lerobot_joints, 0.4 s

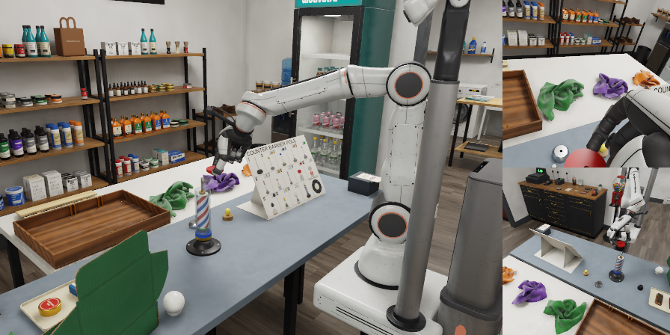R joints -21 -5 114 -51 50 81, 617 139 289, 26 27 -93, 71 -70 -1, 33, tips 23 30 161, 22 103 162, 9 64 89, -14 61 79, -31 59 72. Torso joints 530. Base. Camera -293 992 714, 63 -71 -32, -75 -66 1
{"j1.pos": -21.2, "j2.pos": -5.4, "j3.pos": 113.7, "j4.pos": -50.9, "j5.pos": 50.4, "j6.pos": 81.4, "grip.pos": 24, "thumb_x.pos": 22.6, "thumb_y.pos": 29.5, "thumb_z.pos": 161.2, "index_x.pos": 22.5, "index_y.pos": 102.8, "index_z.pos": 162.2, "middle_x.pos": 9.2, "middle_y.pos": 64.2, "middle_z.pos": 89.2, "ring_x.pos": -14.0, "ring_y.pos": 61.0, "ring_z.pos": 79.2, "little_x.pos": -31.1, "little_y.pos": 59.2, "little_z.pos": 72.4, "t1.pos": 529.9, "forward.pos": 0.0, "left.pos": 0.0, "turn_left.pos": 0.0}

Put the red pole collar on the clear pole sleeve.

{"j1.pos": -21.8, "j2.pos": -5.1, "j3.pos": 114.4, "j4.pos": -51.7, "j5.pos": 49.8, "j6.pos": 83.1, "grip.pos": 13, "thumb_x.pos": 24.2, "thumb_y.pos": 42.5, "thumb_z.pos": 158.2, "index_x.pos": 24.1, "index_y.pos": 90.4, "index_z.pos": 158.9, "middle_x.pos": 9.2, "middle_y.pos": 63.9, "middle_z.pos": 89.1, "ring_x.pos": -14.3, "ring_y.pos": 60.7, "ring_z.pos": 79.0, "little_x.pos": -30.5, "little_y.pos": 59.2, "little_z.pos": 72.5, "t1.pos": 529.9, "forward.pos": 0.0, "left.pos": 0.0, "turn_left.pos": 0.0}
